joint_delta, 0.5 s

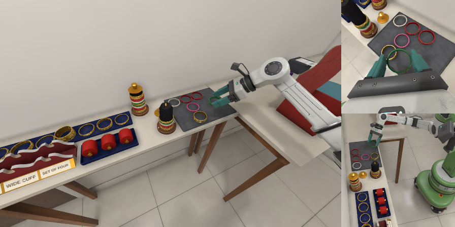R joints 105 57 -75 96 -88 77 -51, 716 -308 1002, 58 38 -72, 55 -83 0, 67. Torso joints 450. Base. Camera 504 143 1372, 53 -45 -72, -64 -77 0

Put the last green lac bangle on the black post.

R429529515666404455797496 B500500500
